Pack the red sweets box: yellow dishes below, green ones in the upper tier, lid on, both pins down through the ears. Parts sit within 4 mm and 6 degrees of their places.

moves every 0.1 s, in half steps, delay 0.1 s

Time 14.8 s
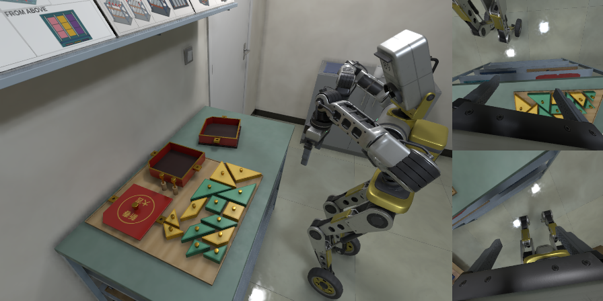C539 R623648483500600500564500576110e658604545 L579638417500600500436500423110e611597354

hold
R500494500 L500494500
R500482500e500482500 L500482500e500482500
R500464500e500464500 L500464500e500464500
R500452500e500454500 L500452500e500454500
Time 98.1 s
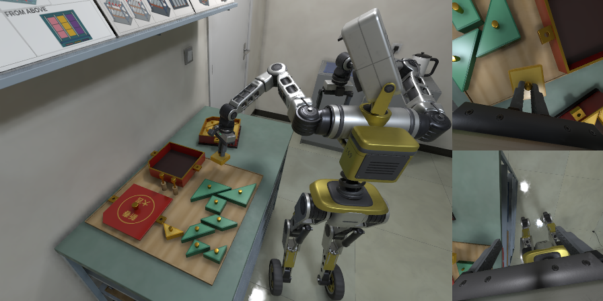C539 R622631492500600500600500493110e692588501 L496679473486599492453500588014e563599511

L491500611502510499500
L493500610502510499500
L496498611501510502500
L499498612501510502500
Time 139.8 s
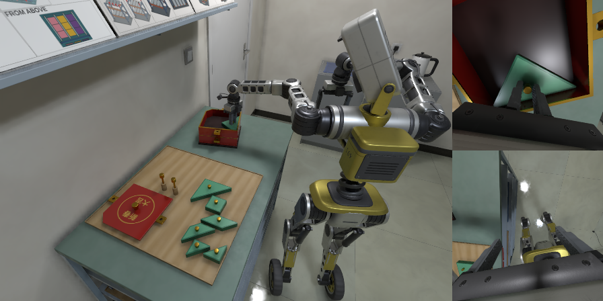C539 R622631492500600500600500493110e692588501 L512681541500600500564500577021e578616514

L500496500
L500482500
L500466500
L500458500
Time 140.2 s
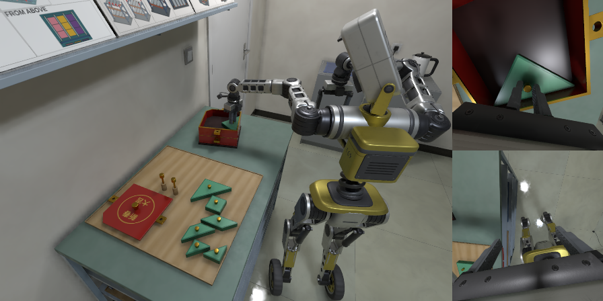C539 R622631492500600500600500493110e692588501 L512677541500600500564500577021e579614514

L499458494500498500500
L494466476500494500500
L488476452500488500504
L480486425500482500500
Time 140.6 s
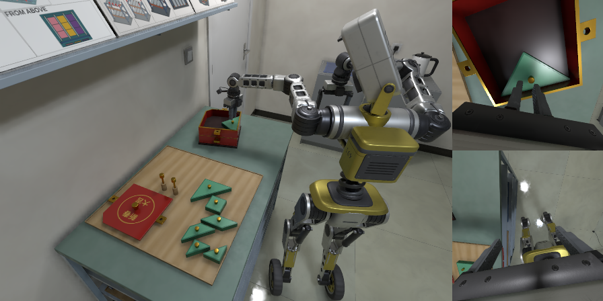C539 R622631492500600500600500493110e692588501 L511670536500600500560500580024e580610513

L473492403500478500503
L472498393500476500500
L472500393500474500500
L472500393497474499500
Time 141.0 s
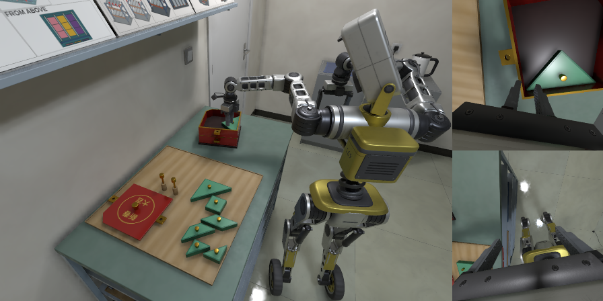C539 R622631492500600500600500493110e692588501 L505669514500600501546499589027e578608513

L472500393497474499500
L472500393500474500500
L471500391500474500500
L471500391498476501500
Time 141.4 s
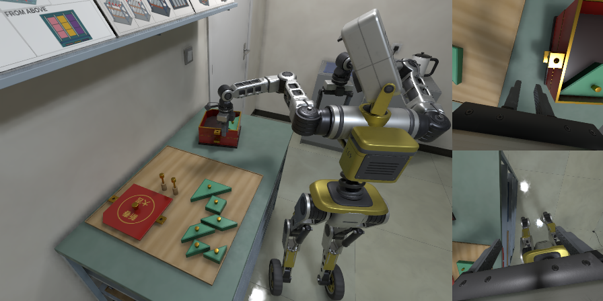C539 R622631492500600500600500493110e692588501 L499669491500600501528499596027e568608513

L472500393498476501500
L472500393500474500500
L474500392499474498500
L474504392499474498500
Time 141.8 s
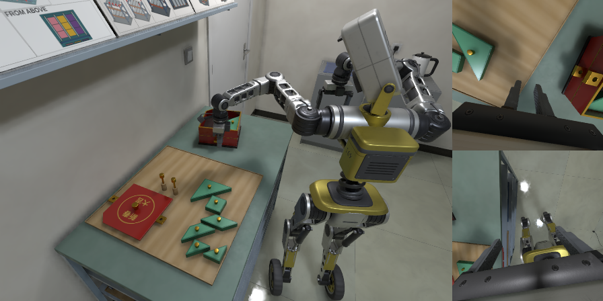C539 R622631492500600500600500493110e692588501 L494669468500600500509500600027e552607510

L472508393498474501500
L472516393498474501500
L473524394500476500500
L475536402500478500500
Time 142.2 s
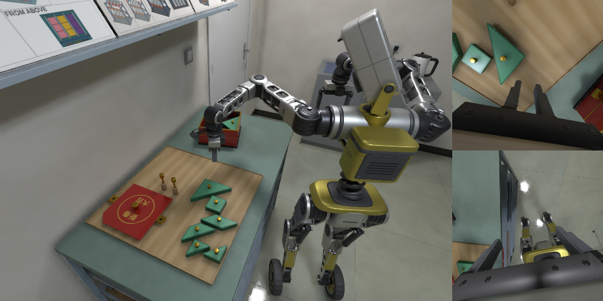C539 R622631492500600500600500493110e692588501 L488672445500600500490500600027e533609500

L477544415498480501500
L484540440498486501500
L492530464500492500500
L496516484501496502500
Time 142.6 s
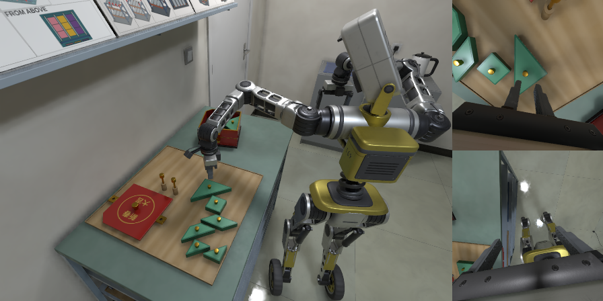C539 R622631492500600500600500493110e692588501 L484681431501600500480500598027e522611491

hold
L500500500498500501500
hold
L500502500
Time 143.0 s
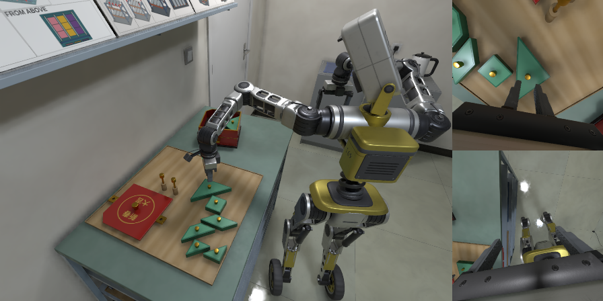C539 R622631492500600500600500493110e692588500 L484681430500600500479500598027e521611490

L500512500
L498524501
L497540499500498500500
L497552499
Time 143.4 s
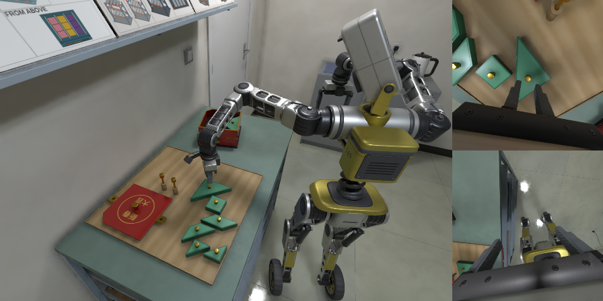C539 R622631492500600500600500493110e692588501 L484686430500600500478500598027e520612490

L498548501
L500536500
L500526500
L500518500
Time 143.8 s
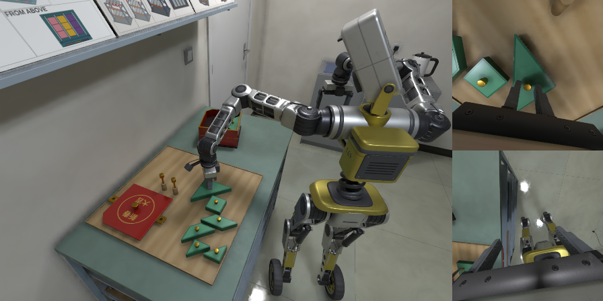C539 R622631492500600500600500493110e692588501 L484695430500600500478500598027e519614488

L500510500
hold
hold
L500500500500500500473
hold
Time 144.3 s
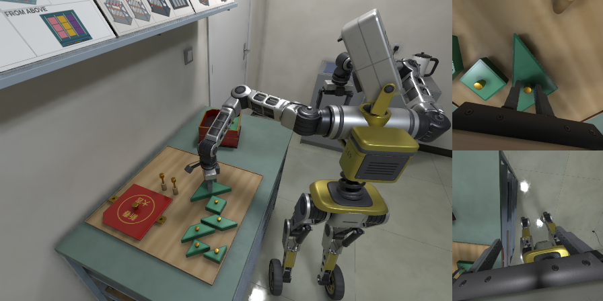C539 R622631492500600500600500493110e692588501 L484696430500600500478500598027e519614488

hold
hold
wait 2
L500484500
L501464502
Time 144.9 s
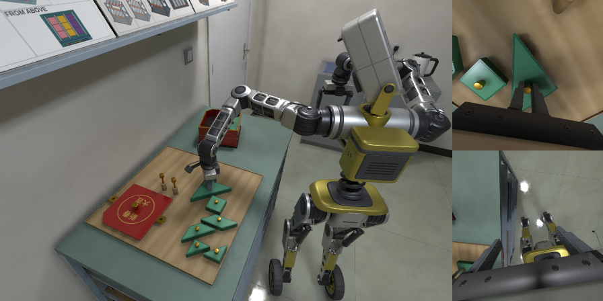C539 R621631492500600500600500493110e692588501 L484695430500600500478500598015e519614488

L501438502
L501420506
L503418528500504500500
L505428552500508500500e540490537
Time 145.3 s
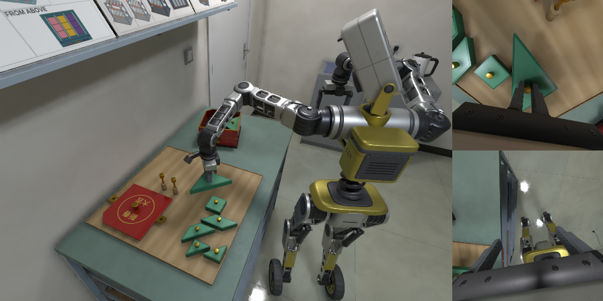C539 R622631492500600500600500493110e692588500 L484680433500600500479500598015e523610492

L507442576500512500500
L509452588500514500500
L510460599499516498500
L509468602502516499500
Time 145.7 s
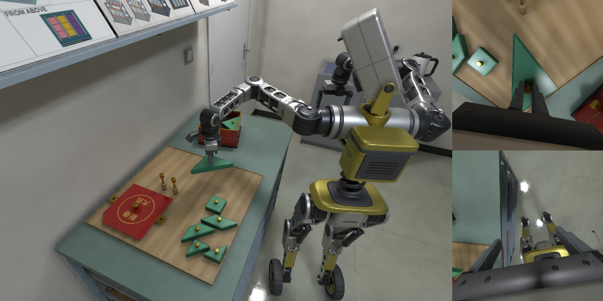C539 R622631492500600500600500493110e692588501 L486669451500600499489501599015e536608502

L510480604502516499500
L510488604500516500500
L511494605500516500500
L511496605500516500500
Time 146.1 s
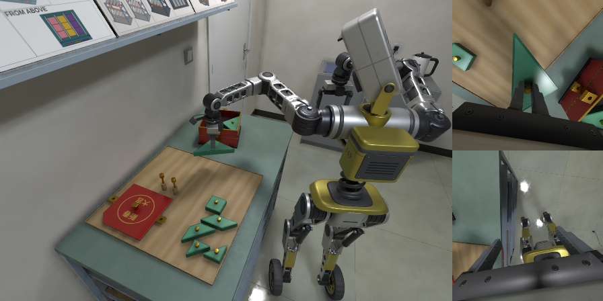C539 R622631492500600500600500493110e692588501 L488666473500600499501501600015e551607509

L509498606502516499500
L510500608502516499500
L511500605500516500500
L511500605500516500500
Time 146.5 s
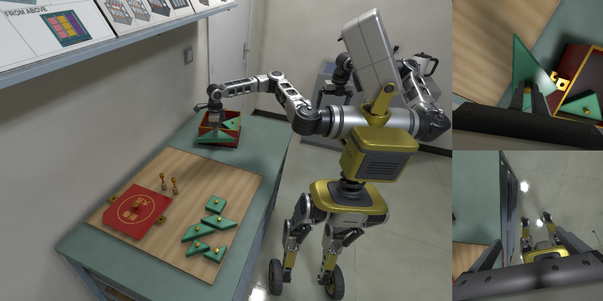C539 R622631492500600500600500493110e692588501 L490666496500600499513501599015e560607512

L509500606503516501500
L511500605503516501500
L511498596500516500500
L509498584500514500500
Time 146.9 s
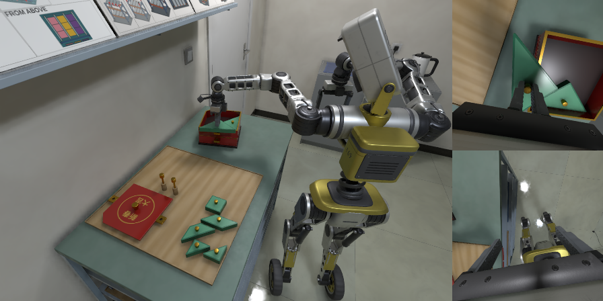C539 R622631492500600500600500493110e692588501 L492666518500600499524501597015e564608513

L504498559
L503500535502504499500
L501500515
hold
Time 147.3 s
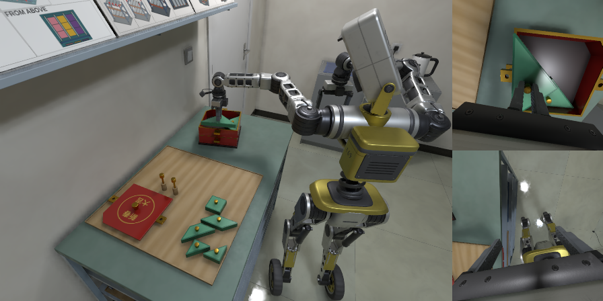C539 R622631492500600500600500493110e692588501 L493666527500600500529500596015e564608513

L500498500
L500498500
L500500500
L498508501
L496516502
L496526500
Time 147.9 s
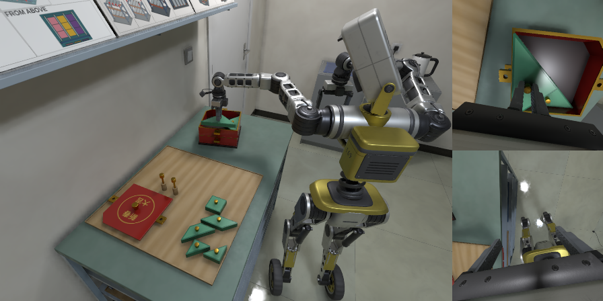C539 R622631492500600500600500493110e692588501 L493667527500600500529500596015e563609512

L497532499
L500536500
L500538500
L501534497
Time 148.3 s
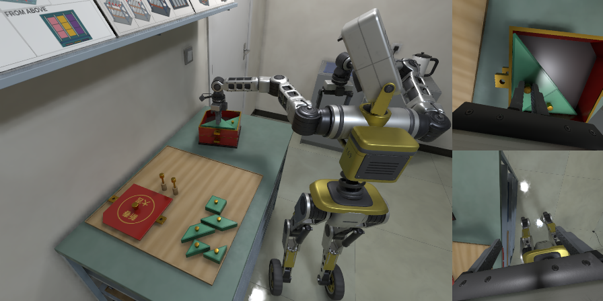C539 R622631492500600500600500493110e692588501 L493674527500600500529500596015e563613513

L503528496
L504520498
L502516499
hold
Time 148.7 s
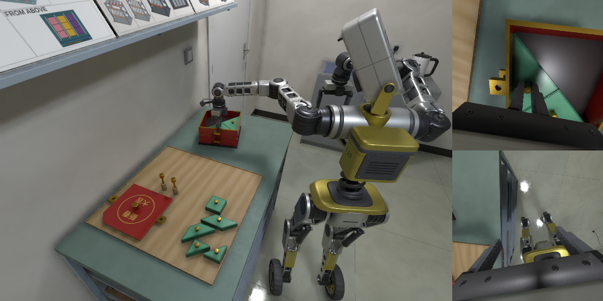C539 R622631492500600500600500493110e692588501 L493680527500600500529500596015e563616513

L500504500
hold
hold
L500500500
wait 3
L500500500500500500510
L500500500500500500506
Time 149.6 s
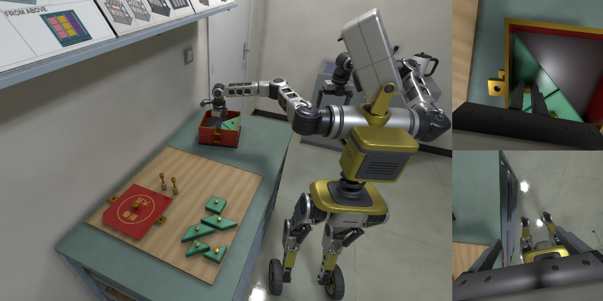C539 R622631492500600500600500493110e692588501 L493680527500600500529500596015e563616513

hold
hold
L500496500
L500482500
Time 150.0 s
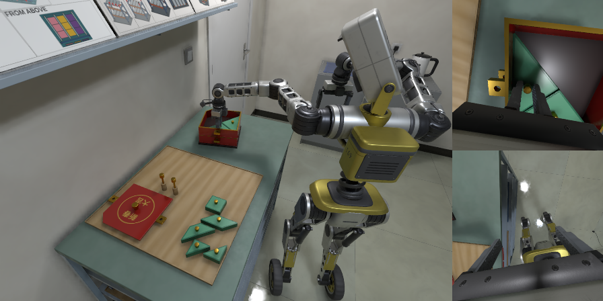C539 R622631492500600500600500493110e692588501 L493680527500600500529500596021e563616513

L500466500
L500458500
L499460489500502500500
L496468468500506500500
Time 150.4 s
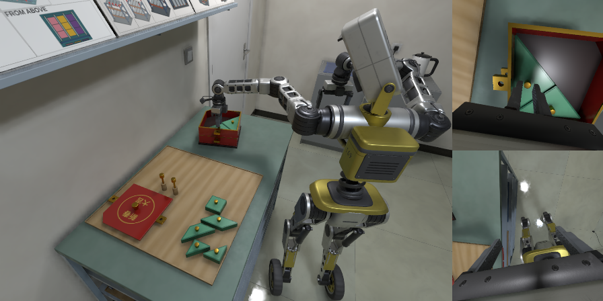C539 R622631492500600500600500493110e692588501 L493673527500600500529500596021e563612513

L493478440502508504504
L490488413503512505500
L487494396501516506500
L483498389500518504500
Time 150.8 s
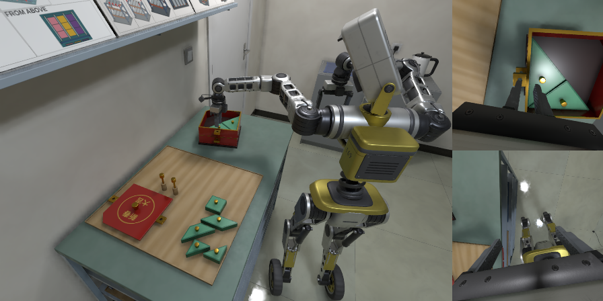C539 R622631492500600500600500493110e692588501 L491669512497600502536499593025e564609513

L485500388500518504503
L485500388501518506500
L485500388503518505500
L485500388503518505500
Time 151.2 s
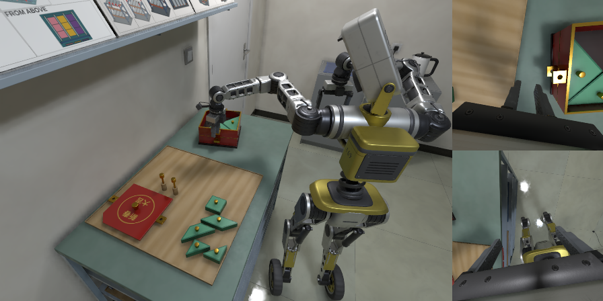C539 R622631492500600500600500493110e692588501 L488669488494600504548500588028e557607511

L486500389503516505500
L486500389503516505500
L486500389502518504500
L486500389502518504500
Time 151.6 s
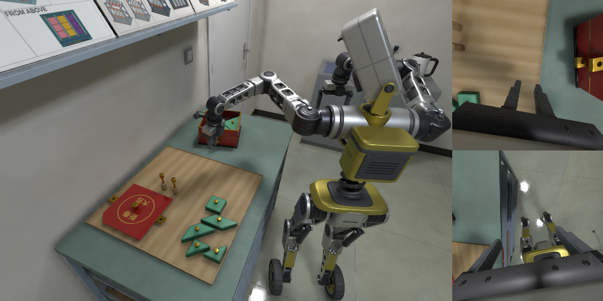C539 R622631492500600500600500493110e692588501 L485669464491599507558499581028e543606506

L486500389503518505500
L486500389503518505500
L486500389503518505500
L486500389503518505500e418512424
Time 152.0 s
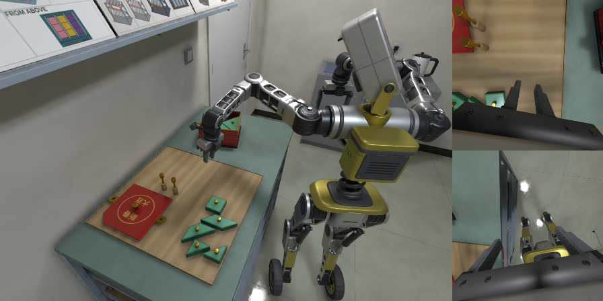C539 R622631492500600500600500493110e692588501 L482669441489599511568500573028e524605493

L486500389505516504500
L486500389505516504500
L486500389505518504500
L486502389505518504500
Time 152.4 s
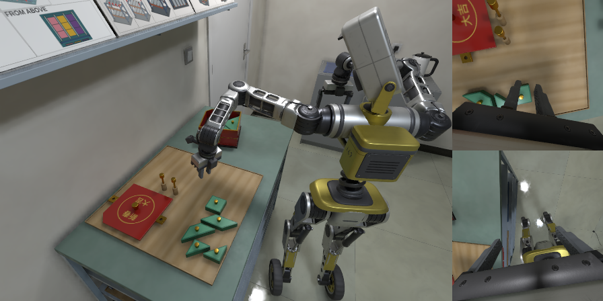C539 R622631492500600500600500493110e692587501 L479669417487598516577500564028e509608473

L489508390505516504500
L488518393505516504500
L487526396503516505500
L488538402502514504500
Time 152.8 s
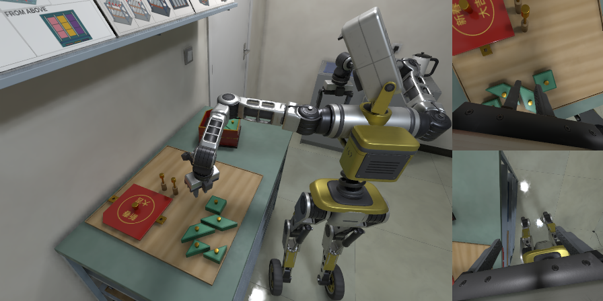C539 R622631492500600500600500493110e692587501 L476672394487597521585500553028e501612449

L491542419504512503500
L493538445504508503500
L495526469501504502500
L498514488498502501500
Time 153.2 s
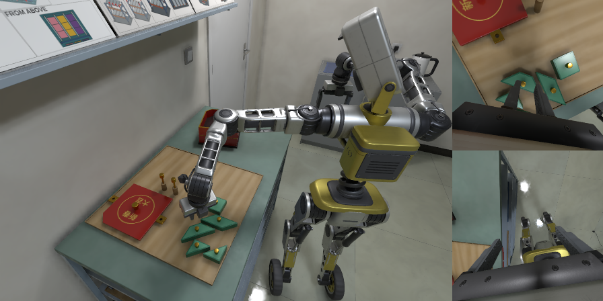C539 R622631492500600500600500493110e692587501 L475680378487596525589499546028e501616433

hold
hold
hold
L498510501
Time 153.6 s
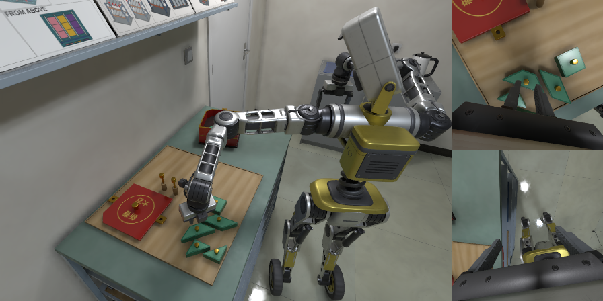C539 R622631492500600500600500493110e692587501 L475681377487596524589500546028e501616433

L498524501
L498542501500498500500
L497552499
L500550500
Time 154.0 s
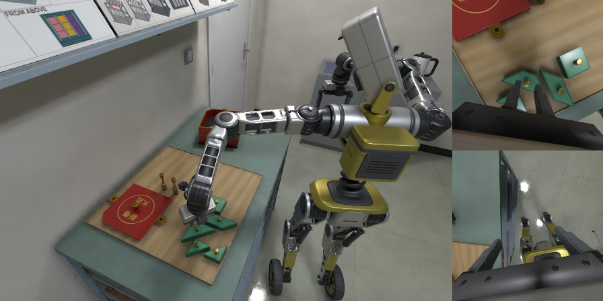C539 R622631492500600500600500493110e692587501 L474687378487596524589500547028e501617431

L502538499
L500526500
L500518500
L500510500
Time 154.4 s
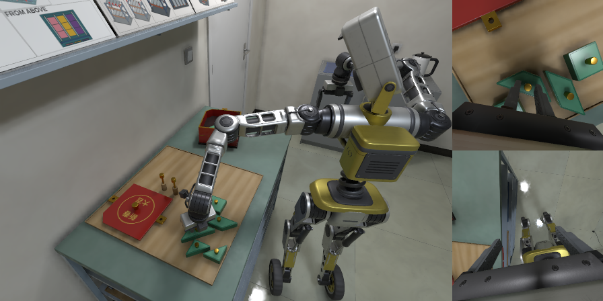C539 R622631492500600500600500493110e692587501 L474695378487596524588500547028e501619429

hold
hold
L500500500500500500472
hold
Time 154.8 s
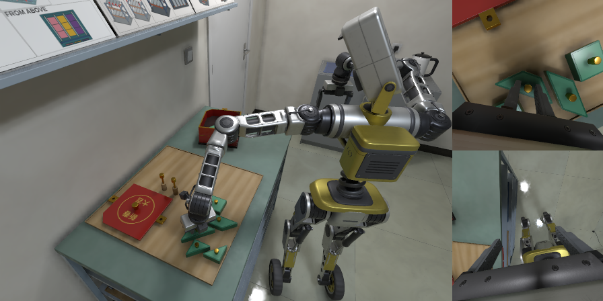C539 R622631492500600500600500493110e692587501 L474695378487596524588500547023e501619429

hold
hold
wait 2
L500482500
L500460500
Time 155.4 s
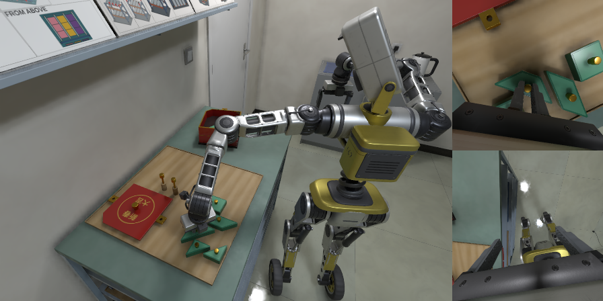C539 R622631492500600500600500493110e692587501 L474694378487596524588500547014e501618430

L499434503
L500418509
L501418531500498500500
L503428560
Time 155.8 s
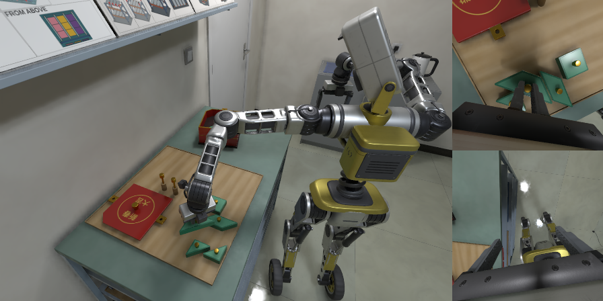C539 R622631492500600500600500493110e692587501 L475679380487596524588500547014e501615436

L504442584502496499500
L504452596502496499500
L503462603500496500500
L505470606500496500500e526484599
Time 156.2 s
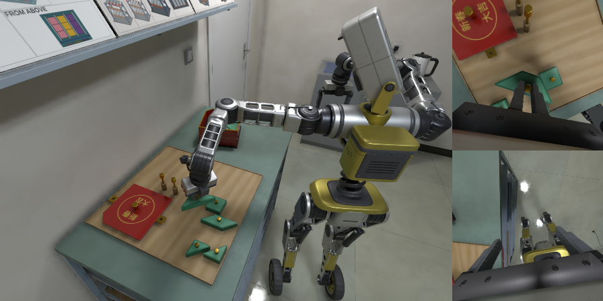C539 R622631492500600500600500493110e692587501 L475668400486596523587501550014e503610456

L506482608502496499500e534486597
L505490611502496499500e541486594
L505496611500496500500e549484592
L505500611500496500500e556486588
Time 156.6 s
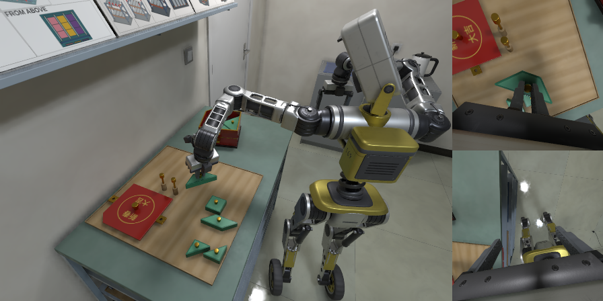C539 R622631492500600500600500493110e692588500 L476665423485596523585501553014e512607477

L505500611502496499500e560494582
L505498611501496497500e568492580
L505500611499496498500e573490572
L505500611500494500500e576494566
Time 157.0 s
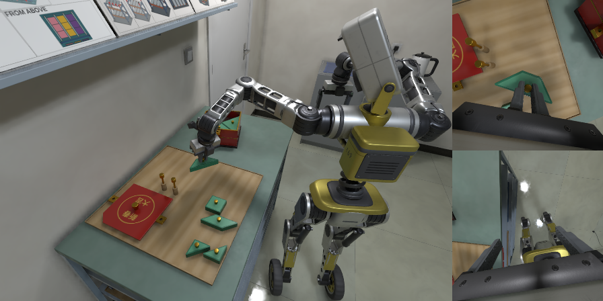C539 R622631492500600500600500493110e692588501 L477665447485596522583500555014e526605494

L504500609
L504500609503496501500
L505500611500496500500
L505498611500496500500
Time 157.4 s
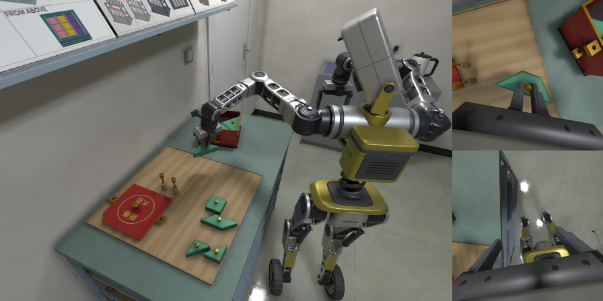C539 R622631492500600500600500493110e692588501 L478665471484596522581500558014e542605505

L505498611500496500500
L505500611502496499500
L505500611500496500500
L504500609501494502500
